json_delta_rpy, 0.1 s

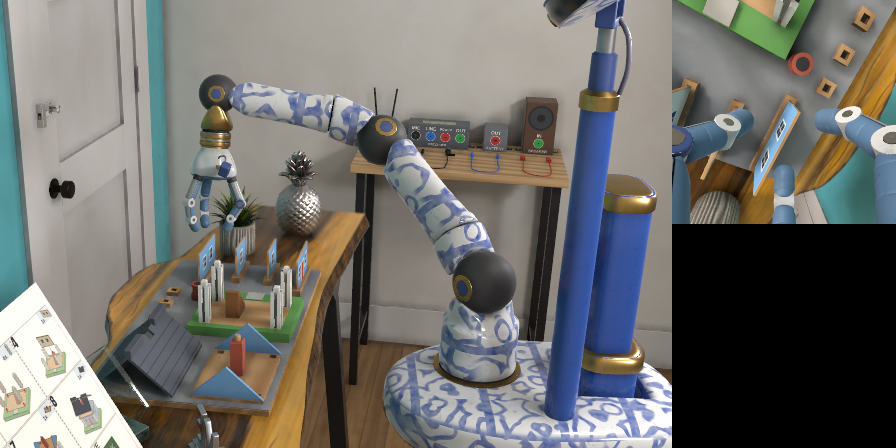R 575 -174 142, 5 21 -98, 99 -15 2, 54, tips 0 -35 147, 31 17 147, -30 18 147. Base. Camera 316 1500 753, 1 -94 -34, -100 -2 3

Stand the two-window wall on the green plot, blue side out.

{"arm": {"position": {"x": 5.2, "y": -8.3, "z": -14.0}, "rotation": {"roll": 0.2, "pitch": 0.9, "yaw": 0.7}}}
